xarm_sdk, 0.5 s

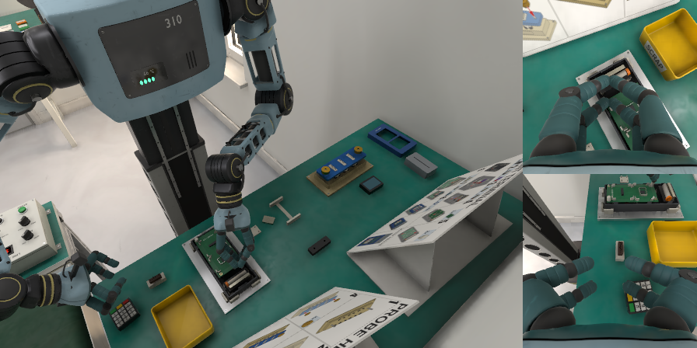R 253 -290 65, 1 77 -64, 100 -2 0, 34, tips 19 -25 110, 19 25 110, -19 25 109, -19 -25 109. L 383 -53 67, 52 -30 -80, -51 -86 -1, 0, tips 19 6 131, 19 -7 131, -19 -8 131, -19 5 131. Base. Camera 726 -189 741, -57 37 -73, 60 80 -6
right.set_servo_cartesian([253.0, -290.3, 65.2, 179.8, -50.3, 89.1])
right.set_gripper_position(257)
right.move_thumb(18.6, -25.2, 109.6)
right.move_index(18.6, 24.8, 109.7)
right.move_middle(-18.6, 24.9, 109.4)
right.move_ring(-18.6, -25.1, 109.5)
left.set_servo_cartesian([383.5, -52.7, 66.7, -179.6, -36.8, -30.8])
left.set_gripper_position(0)
left.move_thumb(18.5, 5.7, 130.9)
left.move_index(18.6, -6.9, 131.3)
left.move_middle(-18.6, -7.6, 131.3)
left.move_ring(-18.6, 5.1, 130.5)
base.move(0.0, 0.0, 0.0)

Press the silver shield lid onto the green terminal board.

right.set_servo_cartesian([254.2, -274.5, 65.4, 180.1, -49.4, 90.4])
right.set_gripper_position(259)
right.move_thumb(18.6, -25.1, 110.2)
right.move_index(18.6, 25.4, 109.1)
right.move_middle(-18.6, 24.9, 109.3)
right.move_ring(-18.6, -25.4, 109.5)
left.set_servo_cartesian([384.7, -39.7, 77.3, -180.1, -37.0, -30.0])
left.set_gripper_position(90)
left.move_thumb(18.5, 20.0, 132.9)
left.move_index(18.6, -19.9, 132.1)
left.move_middle(-18.6, -19.8, 132.1)
left.move_ring(-18.6, 19.0, 132.5)
base.move(0.1, 0.0, 0.0)
